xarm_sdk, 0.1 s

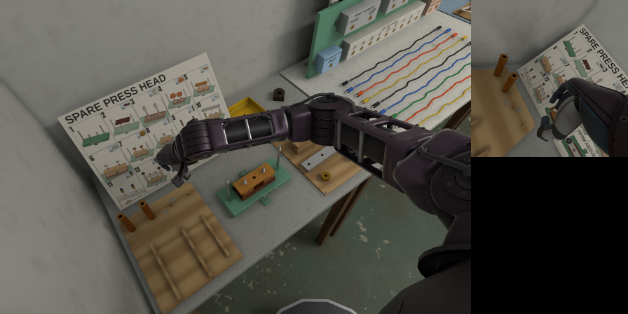R 571 -232 135, 1 -1 -100, 99 -12 1, 17, tips 14 18 91, 14 59 92, 5 37 62, -8 34 55, -18 33 50. Base. Camera 248 50 741, 27 -51 -81, -92 -39 -6
arm.set_servo_cartesian([571.4, -232.2, 134.9, 179.5, 0.4, 83.1])
arm.set_gripper_position(176)
arm.move_thumb(13.6, 18.3, 90.8)
arm.move_index(14.0, 58.5, 91.7)
arm.move_middle(5.2, 36.7, 62.3)
arm.move_ring(-8.3, 33.6, 55.1)
arm.move_little(-18.2, 32.7, 50.0)
base.move(0.0, 0.0, 0.0)

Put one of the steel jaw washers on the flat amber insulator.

arm.set_servo_cartesian([595.8, -217.0, 94.0, 179.5, 0.1, 86.6])
arm.set_gripper_position(155)
arm.move_thumb(14.0, 19.7, 90.7)
arm.move_index(14.0, 57.5, 90.7)
arm.move_middle(4.7, 36.2, 62.2)
arm.move_ring(-8.3, 33.6, 55.2)
arm.move_little(-18.0, 32.7, 49.7)
base.move(0.1, 0.1, 0.0)
